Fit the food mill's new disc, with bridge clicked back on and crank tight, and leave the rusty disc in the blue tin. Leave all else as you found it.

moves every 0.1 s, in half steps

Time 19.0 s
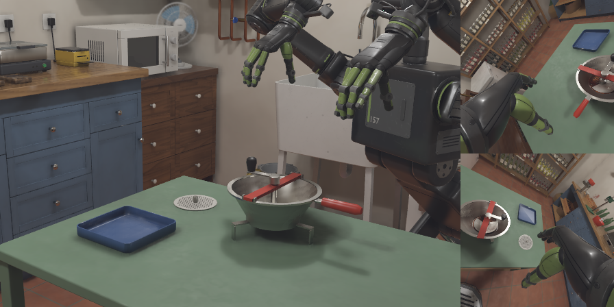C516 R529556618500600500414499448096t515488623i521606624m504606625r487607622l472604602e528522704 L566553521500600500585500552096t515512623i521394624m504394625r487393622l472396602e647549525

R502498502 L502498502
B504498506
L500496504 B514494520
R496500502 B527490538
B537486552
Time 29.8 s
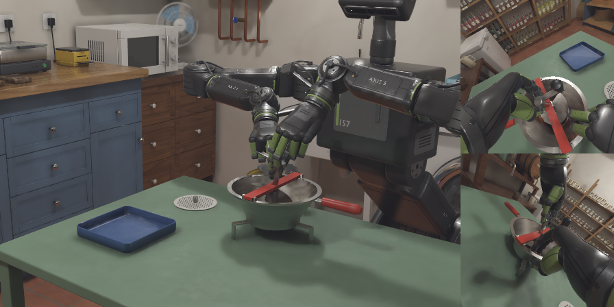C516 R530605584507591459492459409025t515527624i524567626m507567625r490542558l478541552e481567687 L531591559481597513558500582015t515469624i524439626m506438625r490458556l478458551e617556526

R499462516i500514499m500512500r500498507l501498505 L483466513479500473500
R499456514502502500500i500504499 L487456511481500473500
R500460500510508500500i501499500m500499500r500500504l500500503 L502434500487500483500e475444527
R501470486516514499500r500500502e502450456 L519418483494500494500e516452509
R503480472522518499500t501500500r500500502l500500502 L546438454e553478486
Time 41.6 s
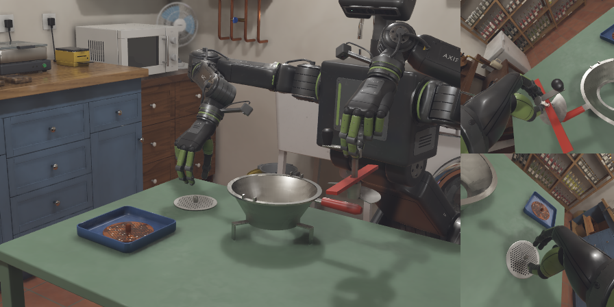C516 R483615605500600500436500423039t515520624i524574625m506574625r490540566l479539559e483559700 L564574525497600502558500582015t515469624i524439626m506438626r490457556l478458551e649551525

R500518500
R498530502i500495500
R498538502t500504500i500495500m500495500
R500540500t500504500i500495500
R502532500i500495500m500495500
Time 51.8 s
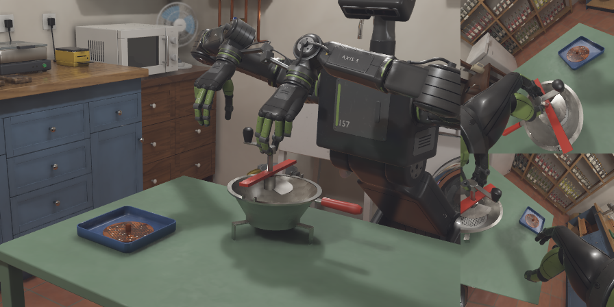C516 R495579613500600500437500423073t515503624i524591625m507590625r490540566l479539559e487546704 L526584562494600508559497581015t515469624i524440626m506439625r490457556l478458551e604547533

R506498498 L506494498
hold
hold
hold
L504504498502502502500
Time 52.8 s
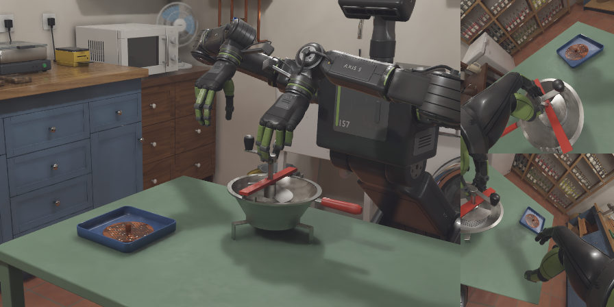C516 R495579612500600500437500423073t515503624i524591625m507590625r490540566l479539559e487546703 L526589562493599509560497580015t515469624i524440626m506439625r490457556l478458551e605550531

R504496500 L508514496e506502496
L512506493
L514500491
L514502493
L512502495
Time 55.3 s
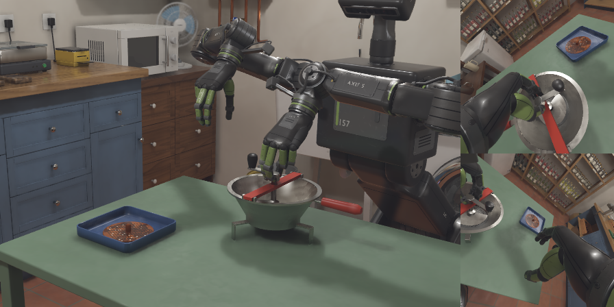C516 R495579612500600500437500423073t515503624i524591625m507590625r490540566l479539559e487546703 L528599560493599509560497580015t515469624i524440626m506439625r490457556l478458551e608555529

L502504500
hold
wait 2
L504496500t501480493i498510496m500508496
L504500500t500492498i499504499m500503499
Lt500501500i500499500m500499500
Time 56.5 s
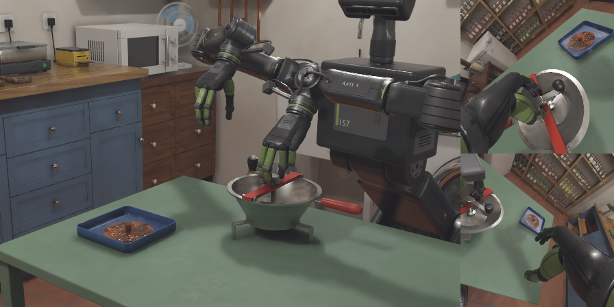C516 R495579612500600500437500423073t515503624i524591625m507590625r490540566l479539559e487546703 L529600561498600503558499581039t515480625i524427626m506427625r490458558l478458553e604554531

L504510502492498496500t500501500r500501503l501502505
L504512500t500499500r500502503l500500503
L504520500r500502503l500500502
L504524500t500498500i500500499r500501503l500500502
L504526500
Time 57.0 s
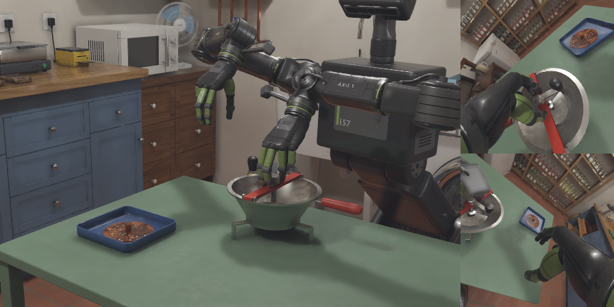C516 R495579613500600500437500423073t515503624i524591625m507590625r490540566l479539559e487546703 L529601561499600500557501582041t515481624i524426626m506426625r490461564l478460558e602554532

Lt500498500
L502526498r500499501
Lt501497500i500501500m500502500
Lt501492499i499503500m500503499r500499499l501500499
L504526500t501487499i499505500m500505499r500500497l501500497
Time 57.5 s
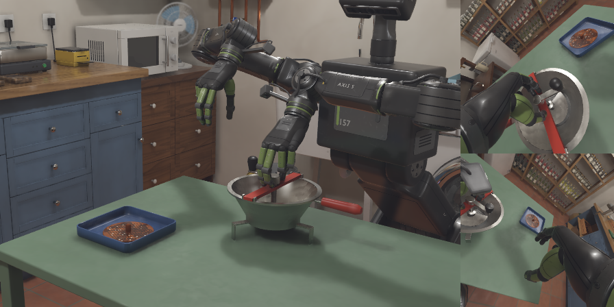C516 R495579613500600500437500423073t515503624i524591625m507590625r490540566l479539559e487546703 L529601561499600500557500582041t514482624i524427625m506426625r490460565l478460559e602554532

L504524500t501486498m500505499r500500498l501500498
L504512498t501495501i500498501m500497501e500494502
L502496496t501511501i500487501m500483502r500500502l500500502e502486502
L502468496t500525501i500480500m500475501
L504438498t500525500i500480499m500480500r500500502
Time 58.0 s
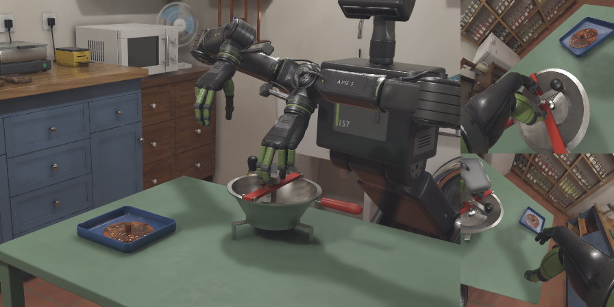C516 R495579612500600500437500423073t515503624i524591625m507590625r490540566l479539559e487546703 L529598561500600500557500582058t515488625i523415626m506415626r490460565l479460559e603552532

L514420497t500514499l500501501
L528418491r500500501
L553434478i500499500
L576452465m500499500
L588466460500500498500e587490476
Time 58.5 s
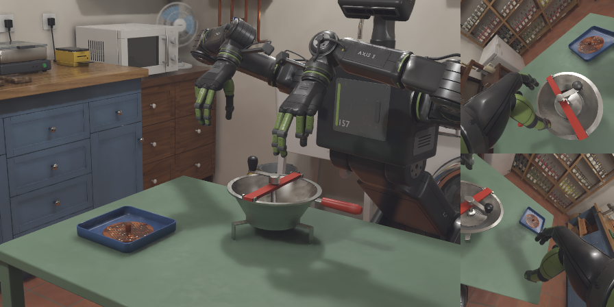C516 R495579612500600500437500423073t515503624i524591625m507590625r490540566l479539559e487546703 L539580556499600500558501582083t515502624i524404625m506405625r490460566l478461560e614544530

L590472460e593492480
L580476465
L567480471
L549484478
L533490485
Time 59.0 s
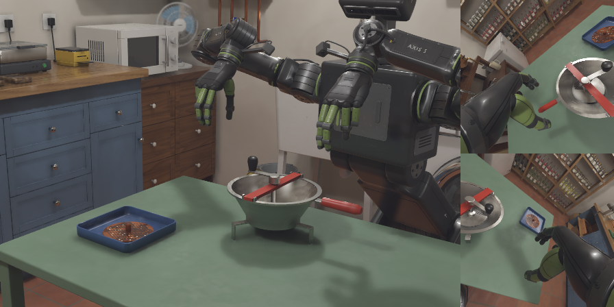C516 R495579612500600500437500423073t515503624i524591625m507590625r490540566l479539559e487546703 L559575547500600500558500582083t515502624i523404625m506404625r490460566l478461560e635544526

hold
L504496500
hold
hold
L502500500
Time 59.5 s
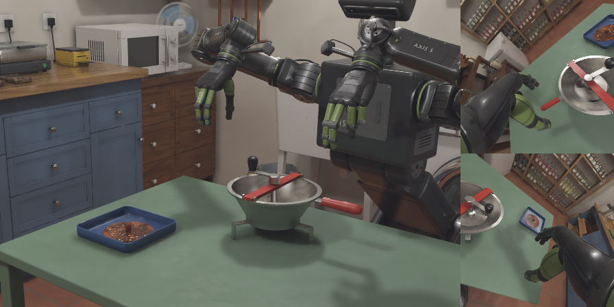C516 R495579612500600500437500423073t515503624i524591625m507590625r490540566l479539559e487546703 L561574547500600500558500582083t515502624i523404625m506404625r490460566l478461560e637545526

hold
hold
hold
hold
hold
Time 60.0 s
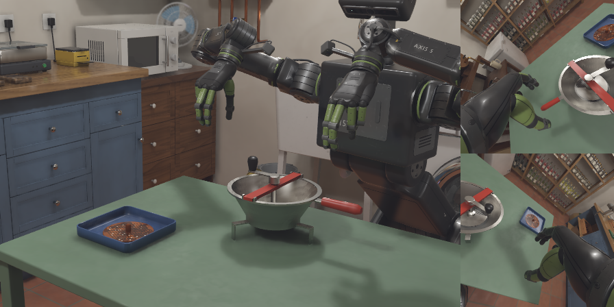C516 R495579612500600500437500423073t515503624i524591625m507590625r490540566l479539559e487546703 L561574546500600500558500582083t515502624i523404625m506404625r490460566l478461560e637545526

hold
hold
hold
hold
hold
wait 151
done
